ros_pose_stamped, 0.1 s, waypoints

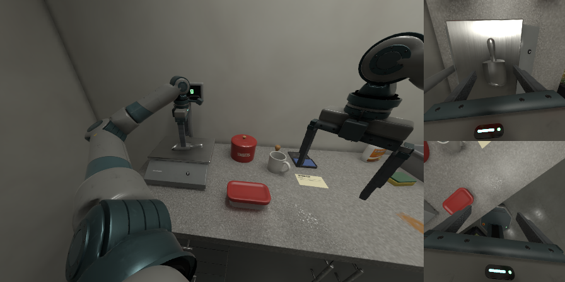R 512 103 269, 0 0 -100, 0 -100 0, 128. L 389 660 173, 0 0 -100, -61 -79 0, 104. Camera 110 75 530, 53 68 -51, 79 -61 0
right_pose: {position: {x: 0.5123, y: 0.1034, z: 0.2689}, orientation: {x: 1.000, y: 0.000, z: -0.001, w: 0.001}}
right_gripper: {position: 0.1280}
left_pose: {position: {x: 0.3889, y: 0.6600, z: 0.1729}, orientation: {x: -0.946, y: 0.323, z: 0.003, w: 0.001}}
left_gripper: {position: 0.1038}

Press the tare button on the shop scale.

right_pose: {position: {x: 0.5125, y: 0.1035, z: 0.2692}, orientation: {x: 1.000, y: 0.000, z: 0.000, w: 0.000}}
left_pose: {position: {x: 0.3866, y: 0.6553, z: 0.1792}, orientation: {x: -0.946, y: 0.323, z: 0.002, w: 0.003}}
